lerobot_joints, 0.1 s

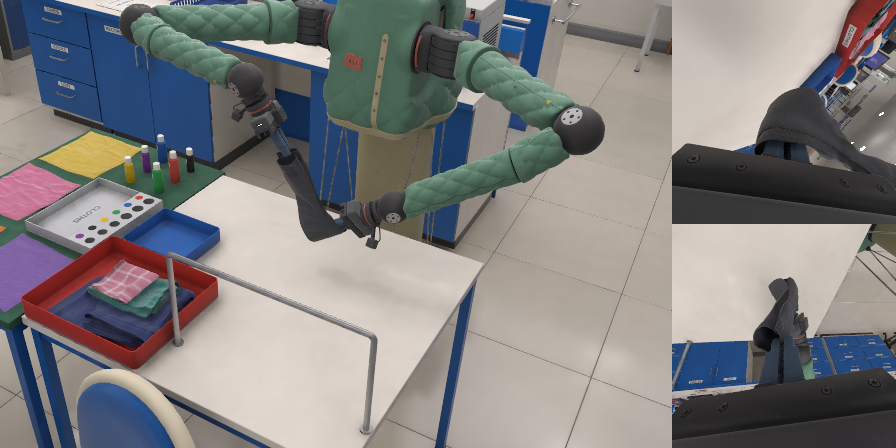R joints 97 39 -93 116 112 -64 -35, 644 22 344, -15 48 -87, -96 -30 0, 3. L joints 96 58 -133 127 -98 -2 99, 592 123 106, 25 -83 -50, 51 -33 80, 4. Torso joints 728. Base. Camera 2056 918 1242, -74 -39 -56, -49 87 4
{"right_j1.pos": 97.3, "right_j2.pos": 39.2, "right_j3.pos": -92.6, "right_j4.pos": 115.7, "right_j5.pos": 112.1, "right_j6.pos": -63.7, "right_j7.pos": -34.8, "right_grip.pos": 3, "left_j1.pos": 96.4, "left_j2.pos": 57.9, "left_j3.pos": -132.9, "left_j4.pos": 126.7, "left_j5.pos": -98.0, "left_j6.pos": -1.8, "left_j7.pos": 99.0, "left_grip.pos": 3, "t1.pos": 728.5, "forward.pos": 0.0, "left.pos": 0.0, "turn_left.pos": 0.0}

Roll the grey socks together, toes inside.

{"right_j1.pos": 96.9, "right_j2.pos": 39.0, "right_j3.pos": -92.9, "right_j4.pos": 115.8, "right_j5.pos": 111.7, "right_j6.pos": -63.3, "right_j7.pos": -34.7, "right_grip.pos": 0, "left_j1.pos": 98.5, "left_j2.pos": 56.9, "left_j3.pos": -135.6, "left_j4.pos": 126.6, "left_j5.pos": -94.1, "left_j6.pos": -3.4, "left_j7.pos": 110.4, "left_grip.pos": 0, "t1.pos": 728.6, "forward.pos": 0.0, "left.pos": 0.0, "turn_left.pos": 0.0}
